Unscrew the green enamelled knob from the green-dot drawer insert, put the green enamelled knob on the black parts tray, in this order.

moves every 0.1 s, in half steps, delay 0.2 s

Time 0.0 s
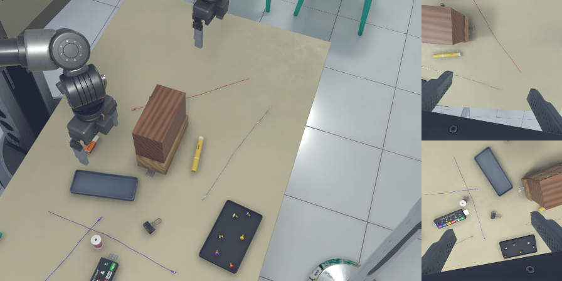C559 R445763402500600500548500588110e382686402 L510764492500600500548500588110e473691544

hold
R500494500 L500494500
R500480500e500482500 L500482500e500482500
R498464501e500464500 L500464500e500464500
R499452502e500454500 L499450502e498454501
R498448501e499454504 L499448502e495454497
R500452500e501456502 L500452500e498456499
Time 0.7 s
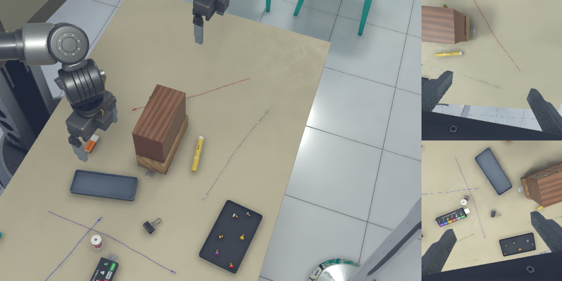C559 R445756402500600500548500588110e382680402 L510757492500600500548500588110e472685544

R500458500e500458500 L500458500e499458498
R500464500e499460498 L500464500e502460501
R500474500e501468496 L500476500e507468504
hold
hold
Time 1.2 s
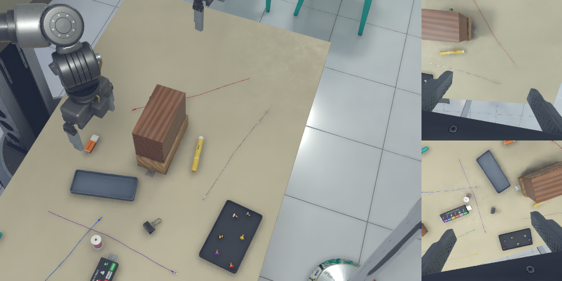C559 R445746402500600500548500588110e382669402 L510747492500600500548500588110e472674544

hold
hold
hold
R505500497508496498460 L498498501
R513504493517492495460
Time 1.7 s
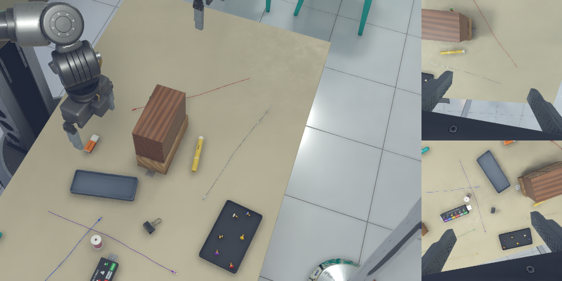C559 R445746402500600500548500588110e382669402 L510747492500600500548500588110e473674544

R519508487526488495460
R525510483531486494460
R525512483535486493460
R525512485537488490460
R524512488536488489500
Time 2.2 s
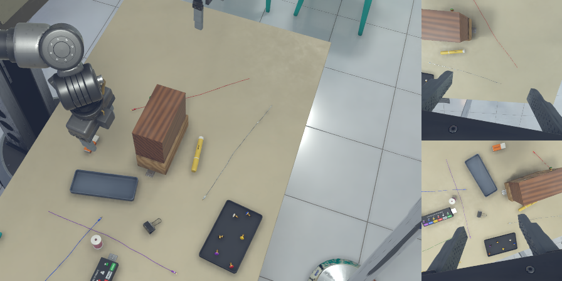C559 R450748399504597524538476589061e384676397 L510747492500600500548500588110e473674544

R524514488534488487500
R524514490533490485500
R525514492535492485500
R523514492535492483500
R521516494534494481500
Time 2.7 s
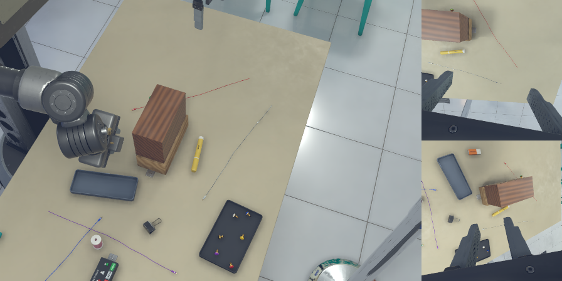C559 R456751396511585551526448581036e388684394 L510747492500600500548500588110e473674544

R520516497534496481500
R518518497534498479500
R517520502533498477500e482568463
R515520502531500476500e478570462
R514520505530502474500
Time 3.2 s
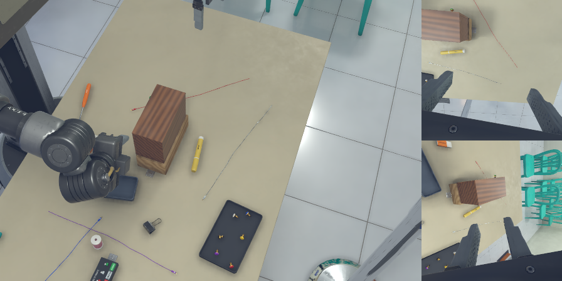C559 R461755395521563575510422562036e390699387 L510747492500600500548500588110e473674544

R513522509530504472500
R511526512527506470500
R508526516525508471500
R504528522521510470500
R498530525518512466500
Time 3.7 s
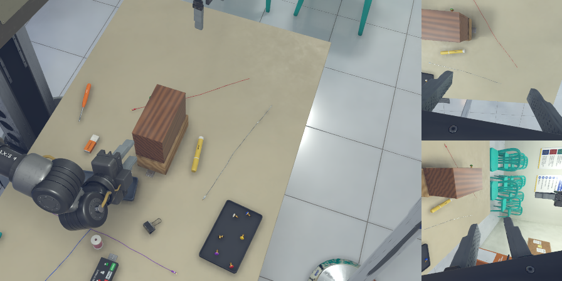C559 R465761397535534587489409540036e383720379 L510747492500600500548500588110e473674544

R495532530512514466500
R492534533507518465500
R488532540502520467500
R483534546496524468500e409588501
R482530550492526469500e412570504
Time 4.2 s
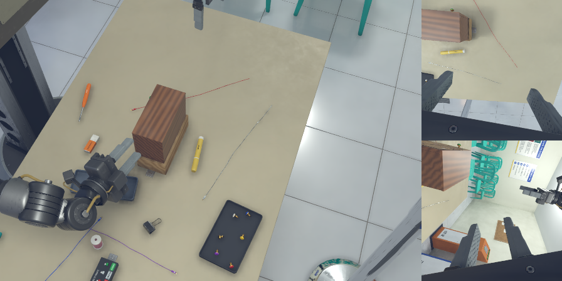C559 R464771405555510583464413534036e362753374 L510747492500600500548500588110e473674544

R481528553491526471500
R482530556487526474500
R482528556483526475500
R480528557482528478500
R479526555480528480500
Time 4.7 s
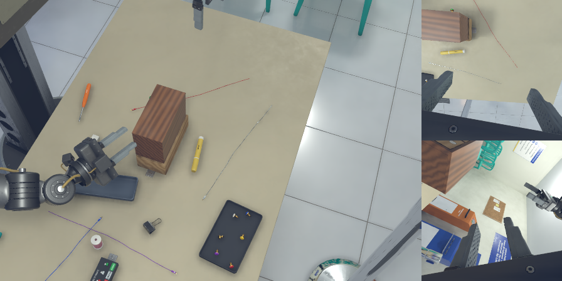C559 R460779419574503567454429554036e343767376 L510747492500600500548500588110e473674544

R479526555479528483500
R483524554479526483500
R483526556478526485500
R485526553476528486500
R487526553474528488500
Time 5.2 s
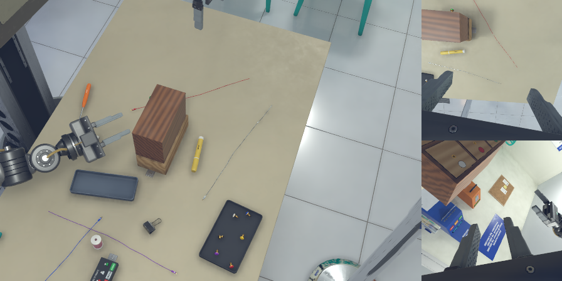C559 R455785432588501548460447575036e335774380 L510747492500600500548500588110e473674544

R489528554475528490500
R493528553475528490500
R495530553473526491500
R498532554471528493500
R501532551472528495500e505588608
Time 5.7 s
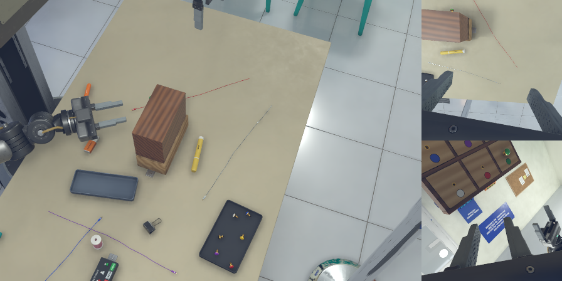C559 R453794447598501522479473594036e333796397 L510747492500600500548500588110e473674544

R505532552472528497500e507584622
R507532550472528497500e506576635
R509532549473530499500e506566645
R512532546473530499500
R514532546473530501500
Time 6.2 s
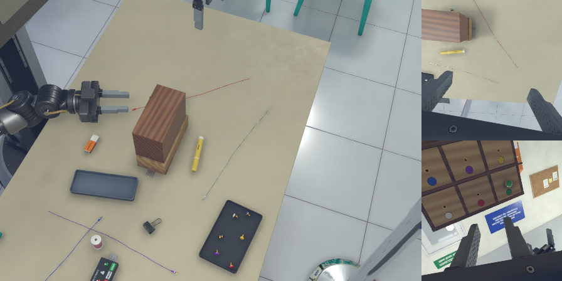C559 R454801459600501499501495600036e334813421 L510747492500600500548500588110e473674544

R513530544474530503500
R510524539476526504500
R508520531481522505500
R508516523486518504500
R506512517490512503500
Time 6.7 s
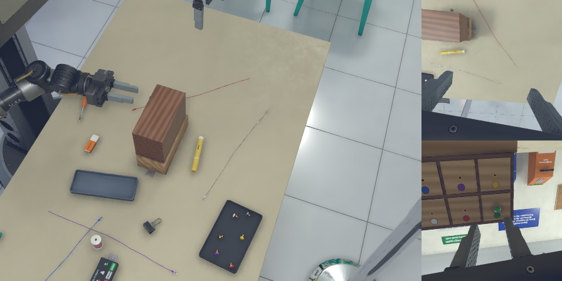C559 R458809471596500472527520594036e339823460 L510747492500600500548500588110e473673544

R504506509494506502500
hold
hold
hold
R498498501544500485500
R500498500588500471500
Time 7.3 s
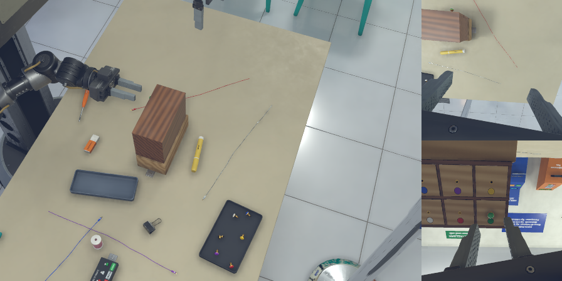C559 R459811473594500467532525591036e341823467 L510747492500600500548500588110e473673544

R500500500606500464500e489500519
R500500500608500464500
R498500501608500464500
R500498500606500464500
R500500500606500464500e489496521
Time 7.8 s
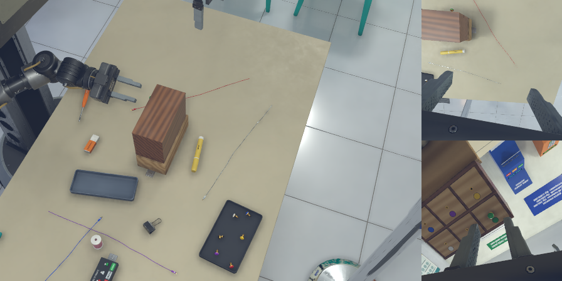C559 R459811473594500466528444578036e338823473 L510747492500600500548500588110e473674544

R500500500609500466500
R498500501607500466500
R498500501608500464500
R500500500606500464500e490496519
R500500500606500464500
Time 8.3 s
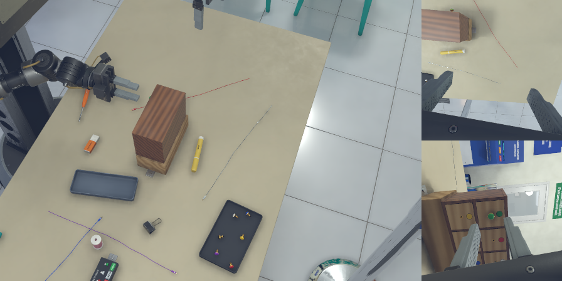C559 R459811473594501466498400493036e334821480 L510747492500600500548500588110e473674544

R500500500606500464500
R500500500606500464500
R500500500608500464500e491494523
R498500501601500466500e496498507
R500500500565500479500
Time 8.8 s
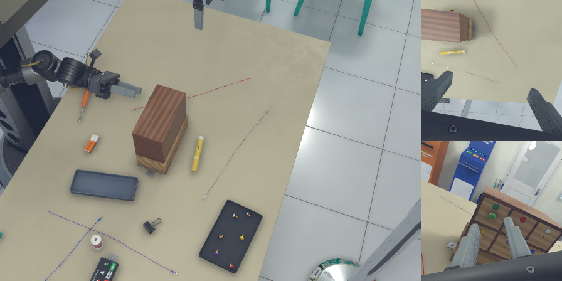C559 R459811473594500466472446421036e332820486 L510747492500600500548500588110e473673544

R500500500523500492500
hold
R500500500500500500500
hold
R501498498500500500484
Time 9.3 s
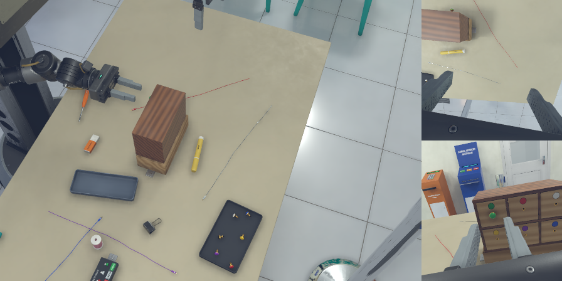C559 R459811473594500467467494406036e332820487 L510747492500600500548500588110e473674544

R511500495506500498500
R523500492512500497500e527506485
R532500490514500496500e536508480
R534500487513500495500e538508478
R528500489511502495500e531504486
R522500490512502497500
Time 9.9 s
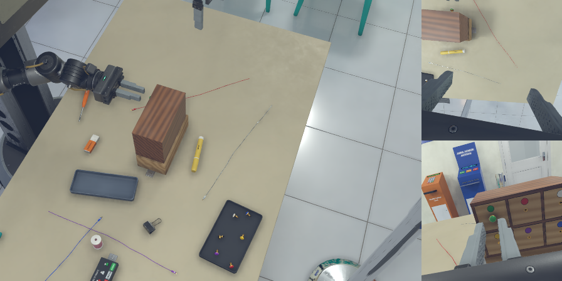C559 R463811472594500467467501406020e336821484 L510747492500600500548500588110e473674544

R517500494510500497500
R513500495508500498500e515502488
Re511502487
hold
hold
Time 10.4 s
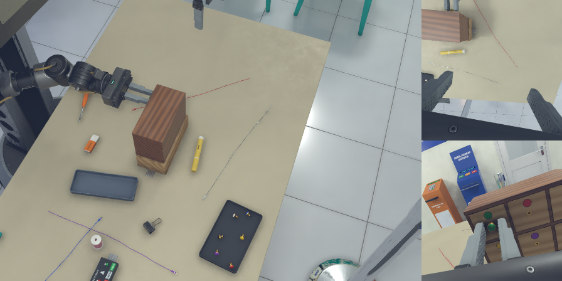C559 R469811469594500466466512407020e343821481 L510746492500600500548500588110e473673544

hold
R499500502
R499500502500500500480
hold
hold
hold
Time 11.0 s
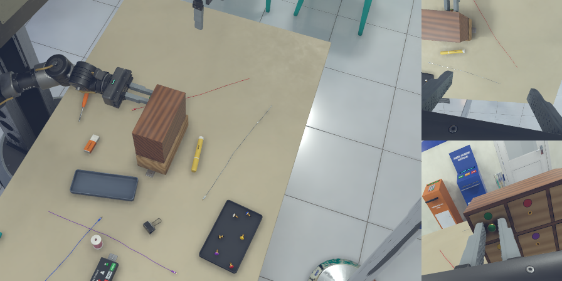C559 R469811469594500466466512407013e343821481 L510747492500600500548500588110e473674544

R500498500492500502500
R500498500456500515500
R500498500418500527500
R500500500397498535500e513506464
R500500500394498536500
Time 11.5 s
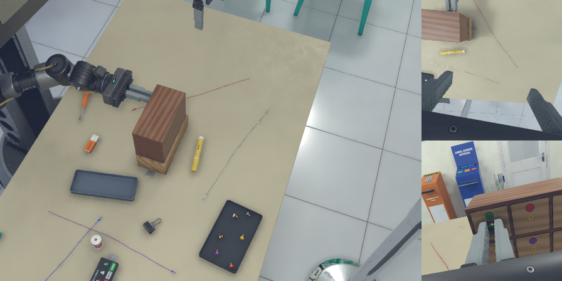C559 R469811469594501466466489407010e343822480 L510747492500600500548500588110e473674544

R500500500394500536500
R500498500394500536500e516502467
R500498500394498536500
R500498500396498535500
R500498500394500536500e517500471
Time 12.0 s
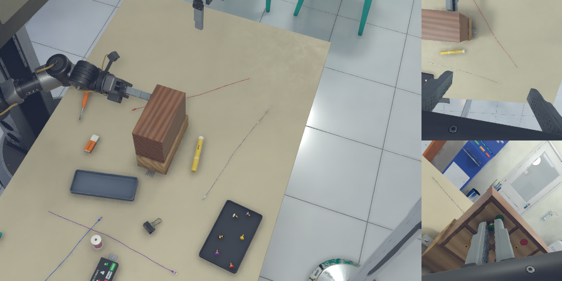C559 R469811470594501465486409460010e347823472 L510747492500600500548500588110e473674544

R500498500394500536500
R499498498392500536500
R499498498394500536500e520498472
R500498500396500535500
R500498500394500536500
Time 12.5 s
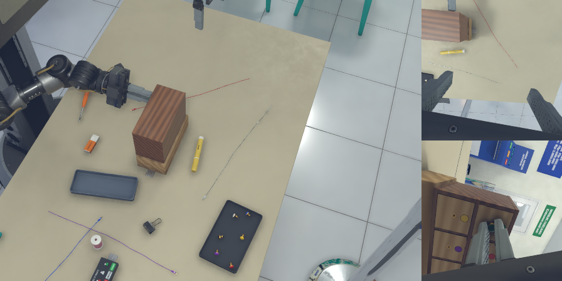C559 R469811470594501465520417553010e351823464 L510747492500600500548500588110e473674544

R500496500394500536500e521496476
R500496500396500535500
R500496500394500536500
R500496500394500536500e521496478
R500496500396500535500
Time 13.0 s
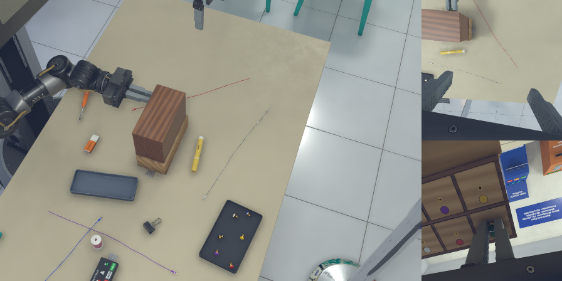C559 R469811469594501465534516592010e356822457 L510747492500600500548500588110e473673544

R500496500393498534500
R500496500393498534500
R499496502396500535500e503498497
R499498502394500536500
R499498502394500536500e499500498
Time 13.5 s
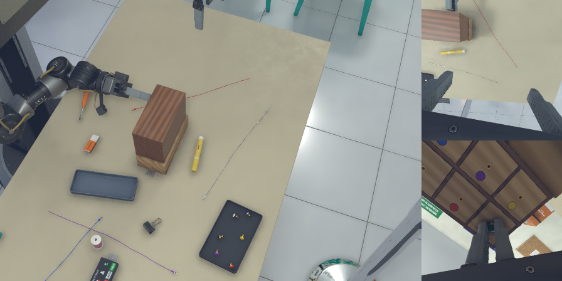C559 R469811469594500465516588544010e360821453 L510747492500600500548500588110e473674544

R497498503394498536500e496502499
R497498503396498535500
R497498503394498536500e496500499
R495498503394500536500
R495498503392500536500
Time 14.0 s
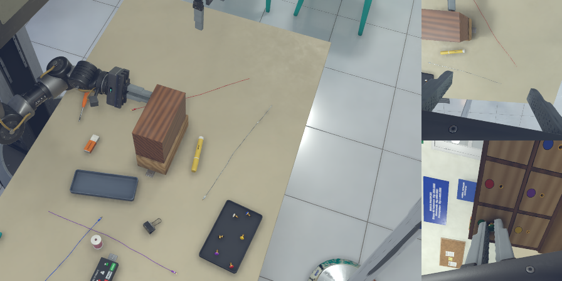C559 R469811469594500466482586452010e360820452 L510747492500600500548500588110e473674544

R495498503399498534500e516494481
R495500503437498520500
R495500503475500507500
R495500503496500501500
hold
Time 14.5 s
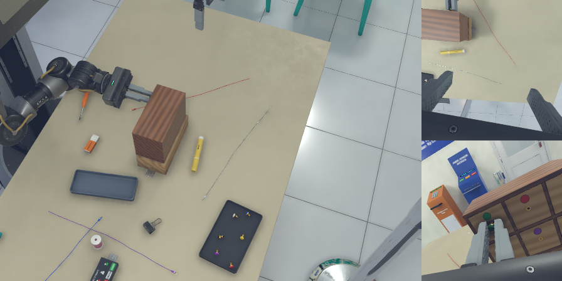C559 R469811469594500466467522408010e362820450 L510747492500600500548500588110e473673544

hold
R496500501511500495510
R500500500529500491508e502500499
R500498500561500480500
R500500500591500468500
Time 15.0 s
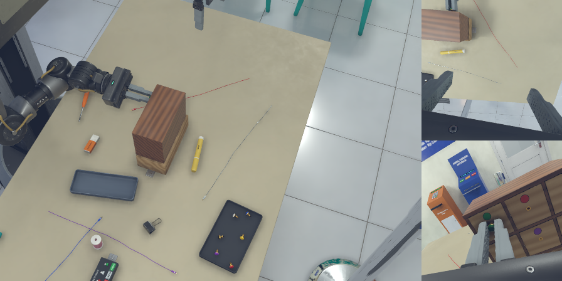C559 R469811469594500466467530410011e363820450 L510747492500600500548500588110e473674544

R500502500606500464500
R500500500606500464500e484506517
R500500500608500464500
R500500500608500464500
R498500501608500464500e483504521
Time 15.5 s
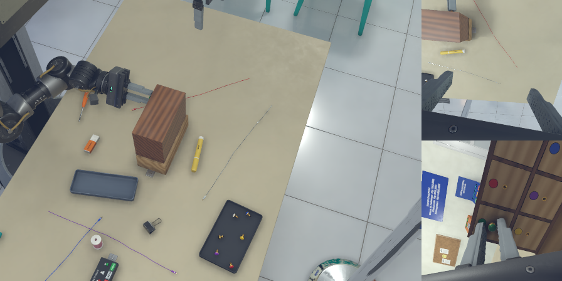C559 R469811470594500466490595472018e358821454 L510747492500600500548500588110e473674544

R498498501606502464500
R500500500608502464500
R500500500608500462500
R500500500608500462500e482502519
R500500500606500464500
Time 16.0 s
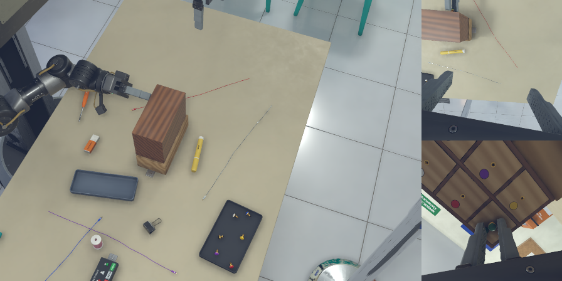C559 R469811469594500465524573564018e353822461 L510747492500600500548500588110e473674544

R499500498608500464500
R498500501608500464500e481502523
R498500501610500461500
R500500500608500462500
R500500500606500464500
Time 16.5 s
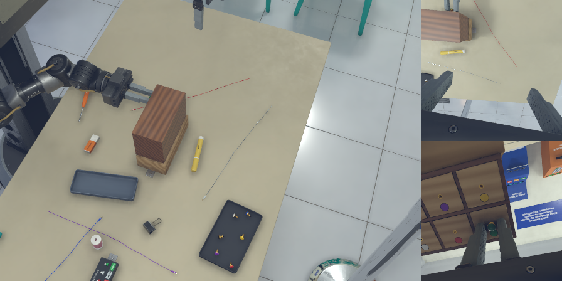C559 R469811470594501465535488593018e350823466 L510747492500600500548500588110e473673544

R500500500606500464500e486500526
R498500501608500464500
R500498500608500462500
R500498500608500462500e487496528
R500500500608500464500
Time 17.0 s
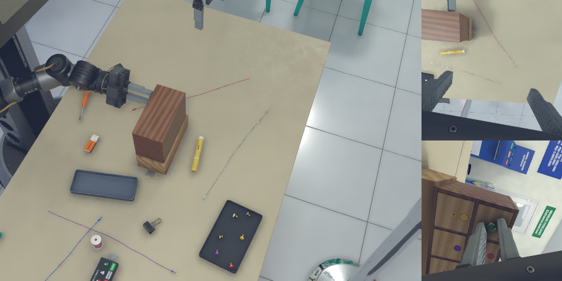C559 R469811469594501465515408537018e346822474 L510747492500600500548500588110e473674544

R498500501608500464500
R500500500608500464500e496498509
R500500500606500464500e500500500
R500500500606500462500e502502493
R498500501606502464500e499500502
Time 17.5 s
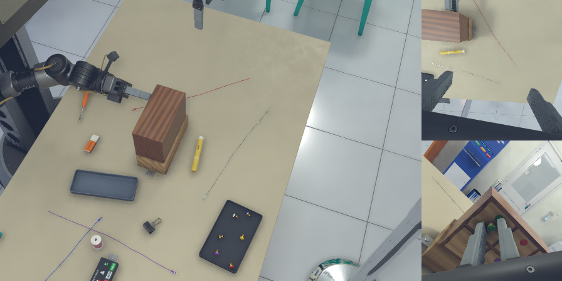C559 R469811469594501466478427436018e343821481 L510747492500600500548500588110e473674544

R500500500599500466482e499498504
hold
R500500500498500501500
R500500500445500518500e507504480
R500500500411500531500
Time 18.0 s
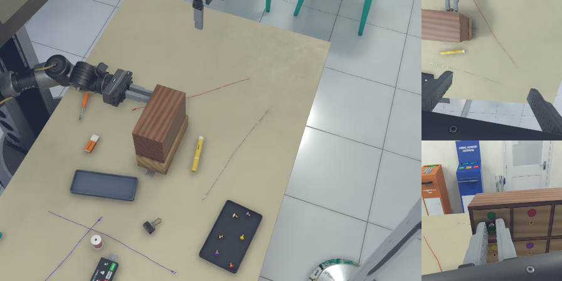C559 R469811469594500466467484407011e343821482 L510747492500600500548500588110e473673544

R500500500396500535500
R500500500392500536500e516504465
R500500500392500536500
R499500498394500536500
R499498498394500536500e516502467
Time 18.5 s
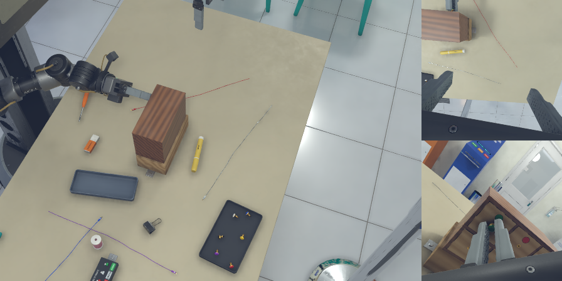C559 R469811470594501466483413453010e345822475 L510747492500600500548500588110e473674544

R499498498396500535500
R499498498394500536500
R499498498394500536500e520500472
R499498498392500536500
R499496498392500536500
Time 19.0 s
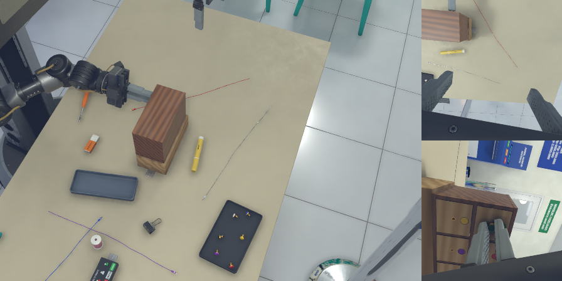C559 R469811470594501465521418554010e350823466 L510747492500600500548500588110e473674544

R500496500392500536500e520496474
R500496500394500536500
R500496500394500536500
R500496500392500536500e521496476
R500496500393498534500
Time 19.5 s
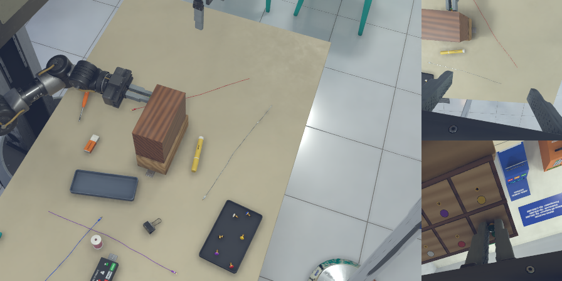C559 R469811469594501465535508593010e354822459 L510747492500600500548500588110e473673544

R500496500393498534500
R501496502394500536500e522496480
R499496502394500536500
R499496502394498536500
R499496502393498534500e501498496
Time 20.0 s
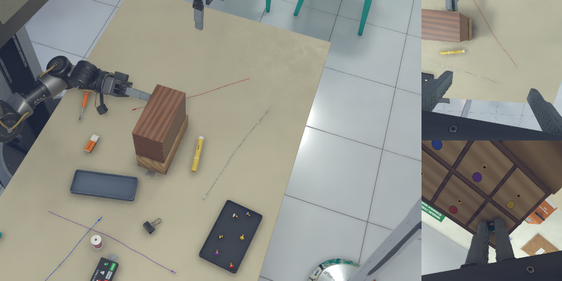C559 R469811469594501465518585549010e358821454 L510747492500600500548500588110e473674544

R497498503391498534500
R497498503394500536500e493502504
R497498503394500536500
R495498503394498536500
R495498503394498536500
